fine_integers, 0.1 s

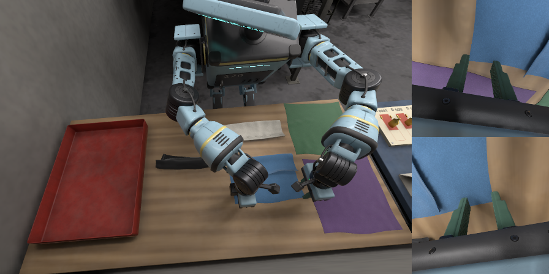R 660 -103 885, 0 -1 -100, 100 0 0, 34. L 661 125 887, 1 -1 -100, -100 -1 -1, 34. Base. Camera 823 -213 1597, -51 1 -86, 8 100 -4
65972,-10329,88480,22113,22209,-75,3377,66061,12529,88683,-22304,22097,-166,3382,0,0,0

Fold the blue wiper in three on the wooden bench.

66123,-10507,87680,22172,22264,-124,3377,66161,12483,87883,-22321,22120,-30,3382,-7,0,0
